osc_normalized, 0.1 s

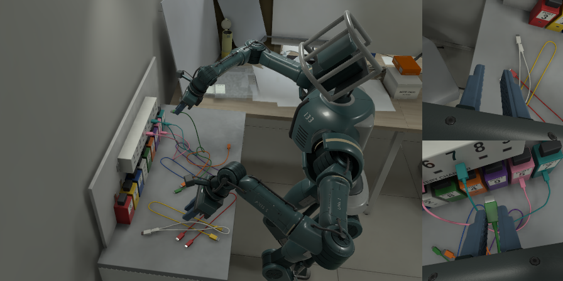R 598 -116 232, 56 -4 -83, -6 -100 0, 15. L 462 410 261, 57 0 -82, 1 -100 0, 22. Base. Camera 313 1136 1175, 9 -75 -65, -99 -13 2

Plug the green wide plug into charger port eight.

[0.103, -0.009, -0.061, 0.002, 0.003, 0.030, 1.00, 0.000, 0.000, 0.000, 0.000, 0.000, 0.000, 0.60, 0.000, 0.000, 0.000]
